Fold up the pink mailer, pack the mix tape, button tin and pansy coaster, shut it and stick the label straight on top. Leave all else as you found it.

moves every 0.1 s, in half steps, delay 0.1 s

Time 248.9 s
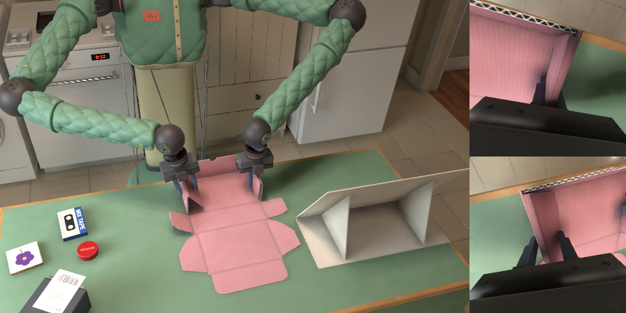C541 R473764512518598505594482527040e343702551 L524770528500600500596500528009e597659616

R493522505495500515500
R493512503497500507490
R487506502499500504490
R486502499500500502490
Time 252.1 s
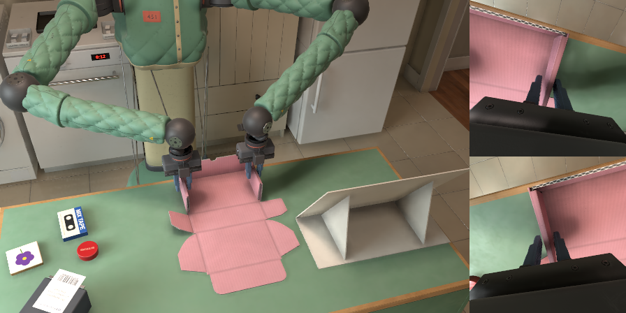C541 R469757512500600500596500527024e347694549 L524757527500600500596500527024e598653618

R483446503e498478498 L508446510
R475478501e489496502 L517478516
R479508502e498512502 L514508513
R491518502e508514500 L503516505
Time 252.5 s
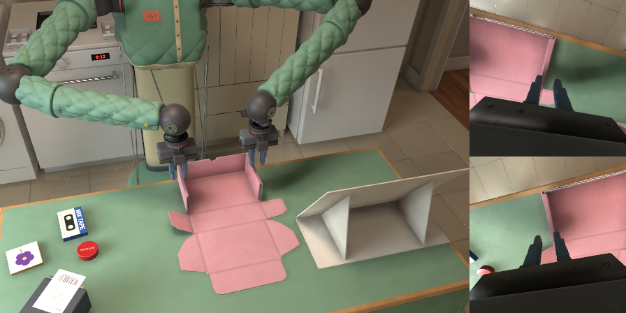C541 R465748512500600500596500527024e344688549 L526748530500600500596500527024e600647622

R496518501 L500518502
R498514502 L498514502
R497512504 L497512504
R497518504 L499518504
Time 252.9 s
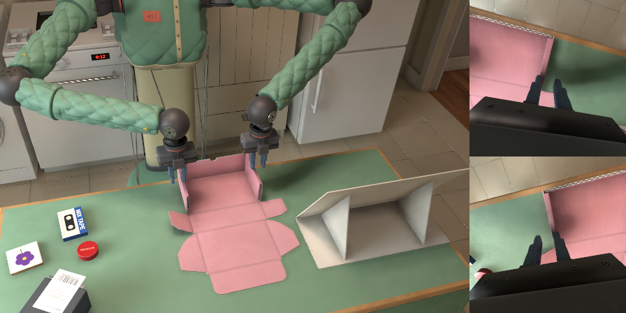C541 R465751512500600500596500527024e344689549 L527751529500600500596500527024e601649622

L499518504
hold
hold
hold
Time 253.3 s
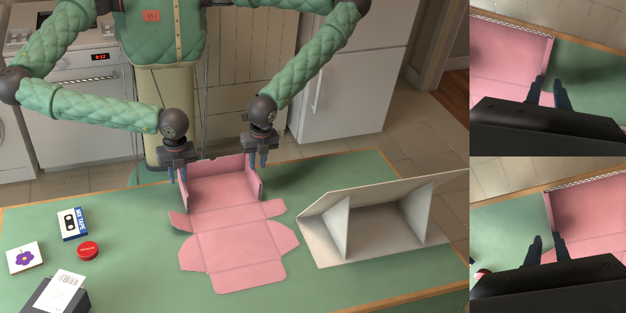C541 R465751512501600500596499527024e344690549 L527751529499600499596501527024e601650622

hold
hold
R497494506 L499492504
R499476506499500504506 L506470501500500500476
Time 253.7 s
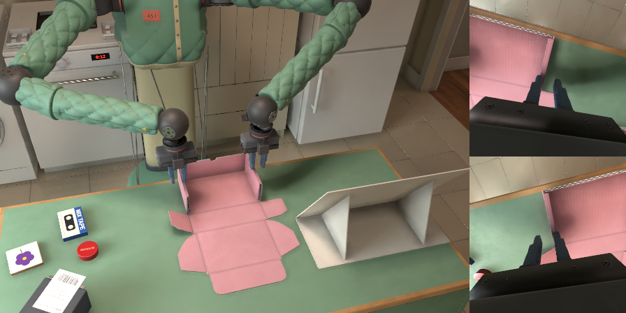C541 R465751512501600500596499527024e344690549 L527751529499600499596501527024e601650622

R511474506 L532462490494500519500
R521486506 L561468479488500541500
R519526508500500500500 L578486474484500550500e556568570
R507562503 L577500468484500554500e543578555
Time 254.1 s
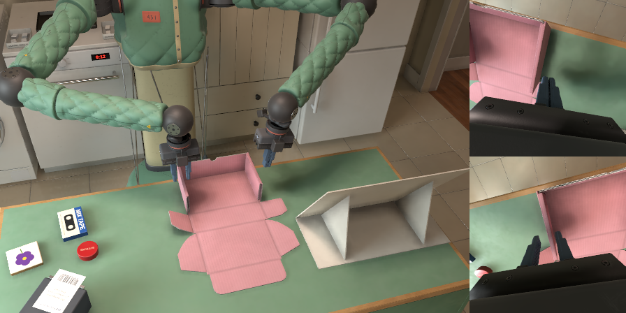C541 R468749512500600500596500527030e346689548 L535746526480598495594520527000e608654632

R496582499 L565522459483500556500e528590536
R493580497e516540503 L556542451483500558500
R496552499 L548554452484500554500
R498520502500500500470 L544558459485500548500
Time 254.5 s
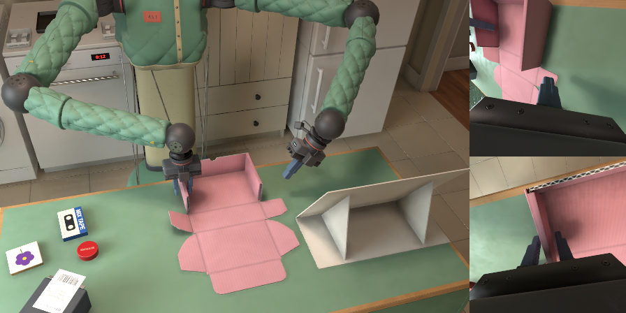C541 R468765512500600500596500527030e347696549 L549752517443581485578559522000e616671643

L527566475489500535500
L509568485492498521500
L497544493496498511500
hold
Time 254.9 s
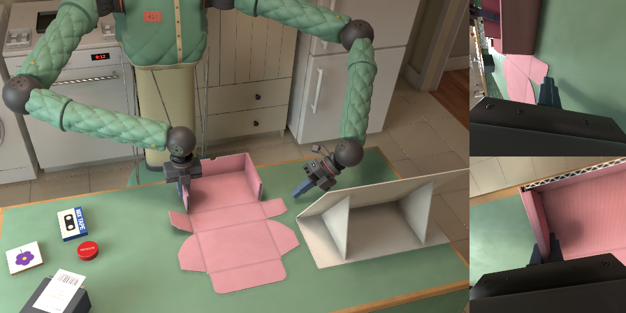C541 R469767512500600500596500527009e348697549 L555766511427565479563576518000e615689643

R496498501501500494500 L496496499
R496496501502500490500
R496496499502500490500
R498496500502500490500
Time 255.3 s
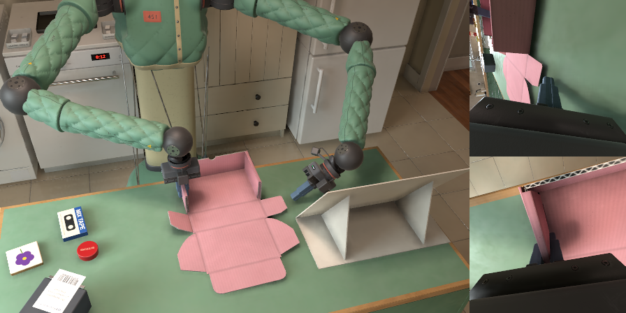C541 R468767512504600501596496527009e346698550 L555767511426564479562577518000e615691643

R498496502502500488500
R498496502502500488500
R498498502
hold
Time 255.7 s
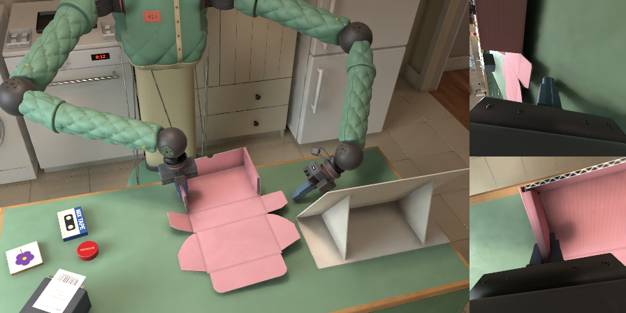C541 R468767512511599503596489527009e342700551 L555767511426564479562577518000e615691643

hold
L482498501
L464498497e483504470
R498496502500500502500 L454498493
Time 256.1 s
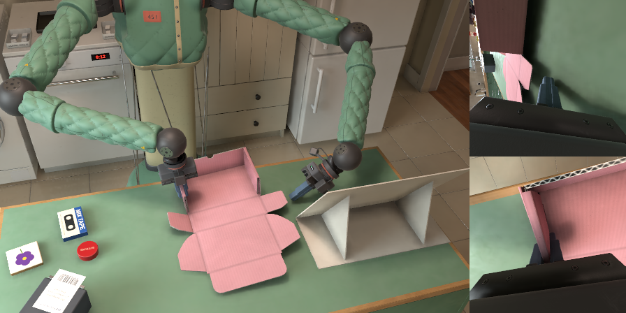C541 R468767512511599503596489527009e342701551 L552767511426564479562577518000e614691642

R498498502499500508500 L455496491
R500498502498500510500 L465496493
R501496504496500509500 L476490496500500498500
R501496504496500509500 L474478495501500492500
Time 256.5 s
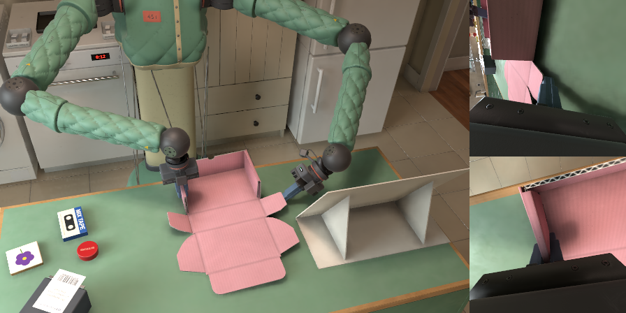C541 R468767512505600502596495527009e344699550 L545767509426564479562577518000e613691639

R501496504497498507500 L464468495503500484500
R500496502497498506500 L461460493506502479500e475454448
L463460493508502479500
L477472494505502485500
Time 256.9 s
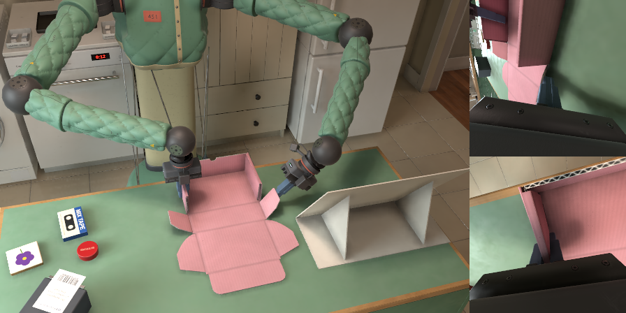C541 R468767512500600500596500527009e347698549 L538761507434573482570568520000e611684635

hold
hold
hold
hold
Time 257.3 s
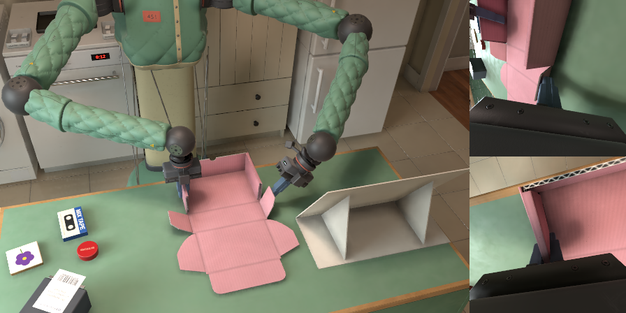C541 R469767512500600500596500527009e348698549 L537759507438576484574565520000e610679632

hold
R495498503
L494494501
L496494501
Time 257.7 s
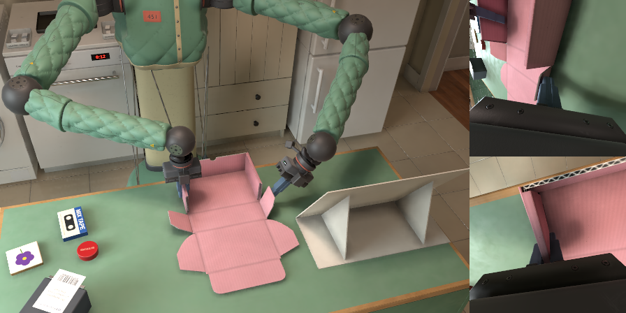C541 R468767512500600500596500526009e347698549 L537759506438576484574565520000e610679632

hold
hold
L476490496506502489500
L453486489513502476500
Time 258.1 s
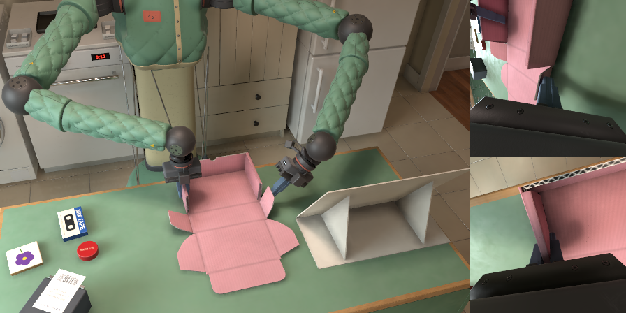C541 R468767512500600500596500527009e347698549 L536759506438577484574564521000e610679632

Re513506498 L437490486513504472500e440458418
L439502487513504474500
L445516488511502476500
R500496502500500500500 L455530489508500479500
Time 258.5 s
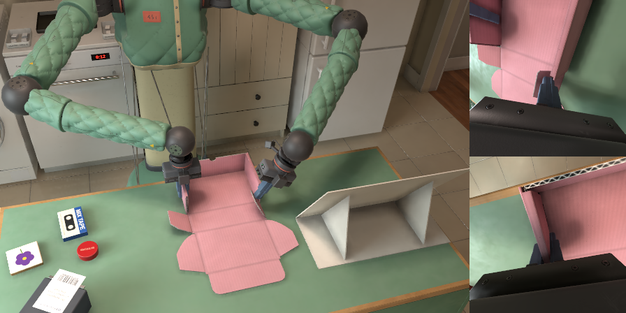C541 R468767512500600500596500527009e347698549 L524759503454588494585546524000e601670619

L465540493505500483500
L472540495503500484500e449510446
L482526499502500490500e461506460
Le478510477
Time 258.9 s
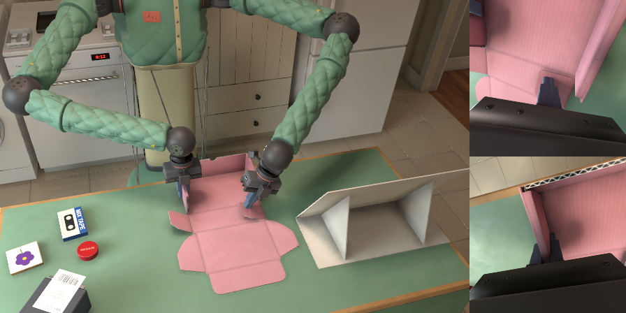C541 R469767512500600500596500527009e348698549 L518768501465594497590535525000e592668609

hold
hold
hold
R498498502
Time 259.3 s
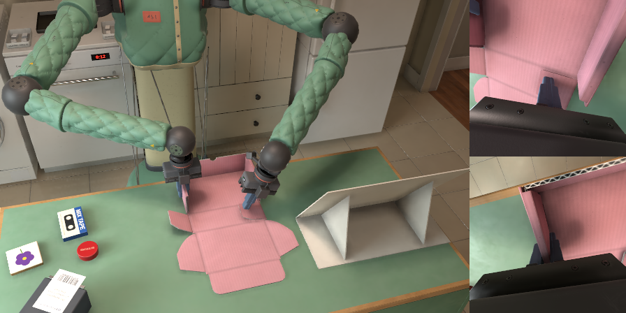C541 R468767512500600500596500527009e348698549 L517768501465594497590534525000e591667608

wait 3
L502492502
L517466507496500509500
L534436513494500519500
L544420514494500521500
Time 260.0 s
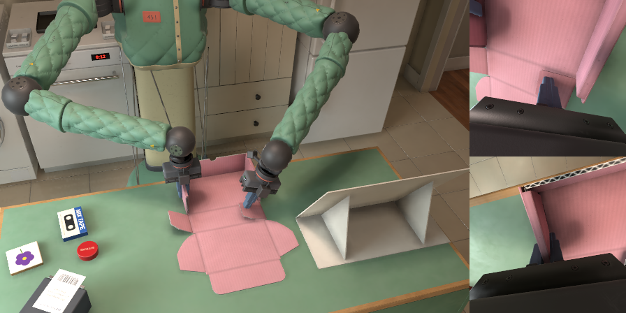C541 R468767512500600500596500527009e348698549 L519765501463593496590537525000e593667610

L536416515495500517500e530500536
L509424518494498511500e517490519
L478436522493498505500e508484512
L449450531493498503500
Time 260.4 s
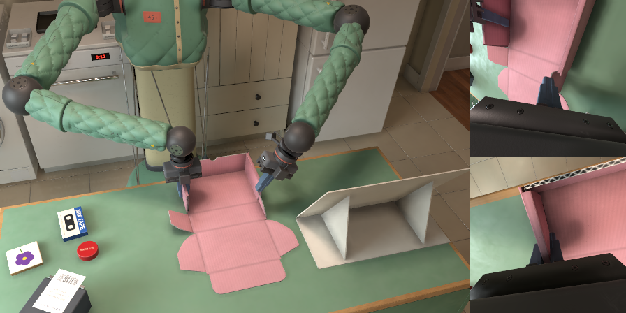C541 R469767512500600500596500527009e348698549 L526749505452587492584549524000e602665621

L429470540494496501500
L420490544493496507500
L420512544493498515500e501528496
L420530546494500521500e499544494
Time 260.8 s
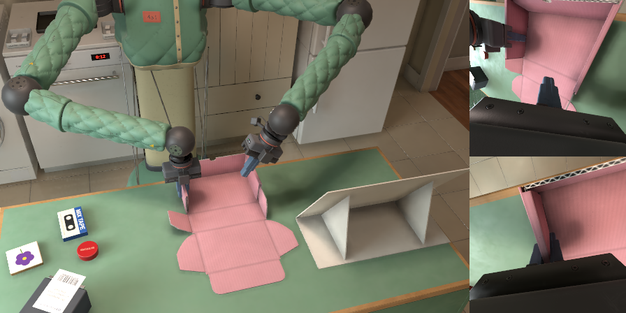C541 R468767512500600500596500527009e348698549 L513743512450585486582552523000e604661625

L419534540494500523500e499554494
L423544532494500521500e493566484
L425546522495500517500e484556475
L430556517496500511500
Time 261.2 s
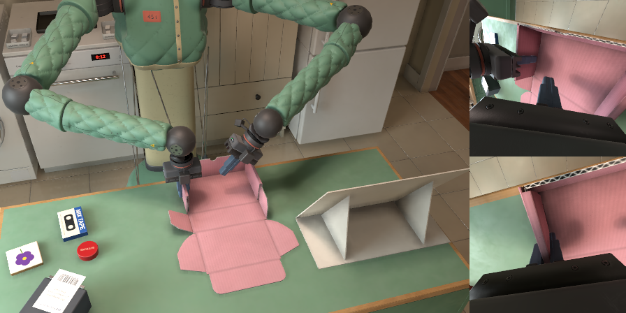C541 R469767512500600500596500527009e348697549 L496751520437576482573565521000e605670625

L435560512499500508500
L454552506
L473550505498500502500
L489532504498500502500
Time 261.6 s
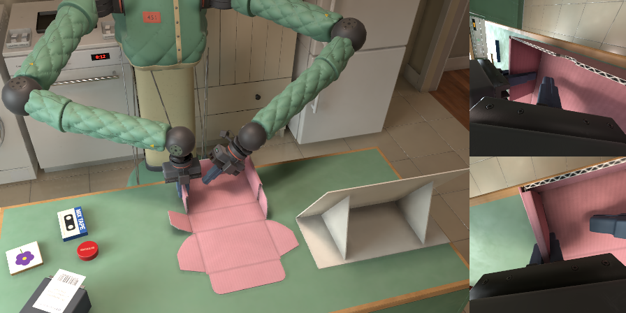C541 R468767512500600500596500527009e348698549 L483763522433572481569570520000e601678620

L497514504
L500506502
L498504502e488514488
Le487510485
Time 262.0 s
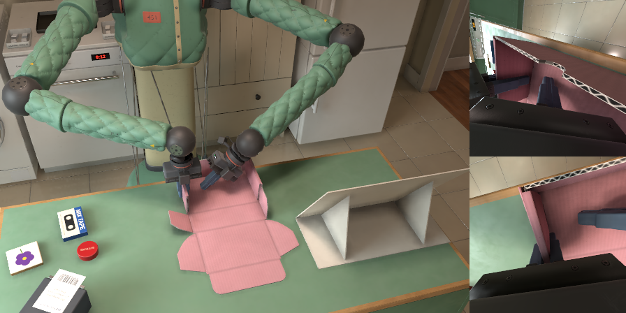C541 R469767512500600500596500527009e348698549 L482769522432571481568571519000e601682619

hold
hold
hold
R498496502500500500517
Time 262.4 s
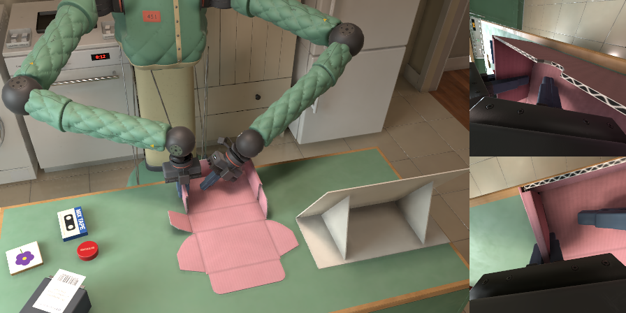C541 R468767512500600500596500527009e348698549 L482769522432571481568571519000e600681619

hold
hold
hold
R498490502
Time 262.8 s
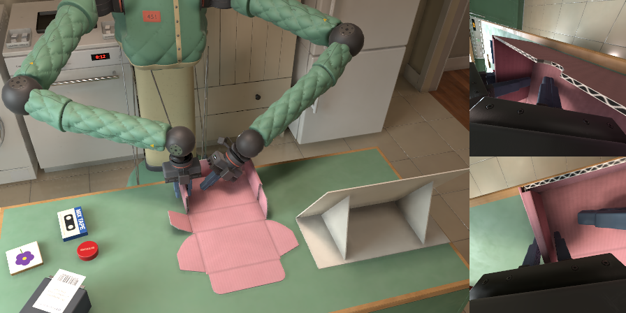C541 R468767512500600500596500527026e348698549 L482769522432571481568571519000e600681619

R498454502
R498414500500500498474e505466493
R491402494501500494500e491462496
R479412484503500484500e469478504
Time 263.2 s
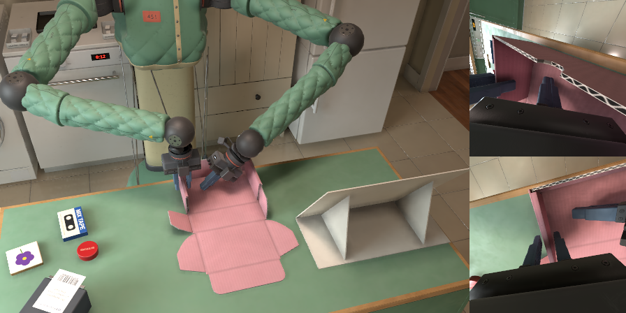C541 R468756512501600500596499527014e347693549 L482769522432571481568571519000e600681619

R453440459508500467500e433516520
R429456432514500450500e404538535
R419478412518500438500
R437514415518500434500
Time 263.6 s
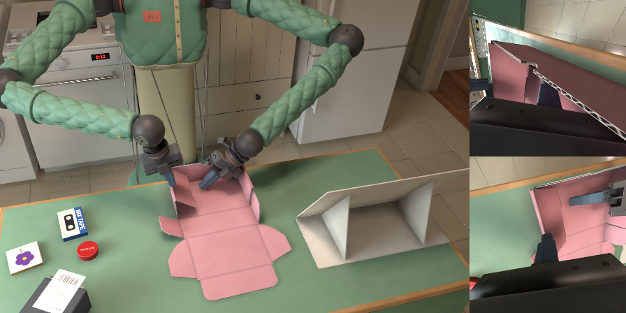C541 R459747502528596509592470526000e333695553 L482769522431569480567572519000e600682619

R462546424516502438500
R482536454509502461500
R510482524495500517500 L500498502500500500500
hold
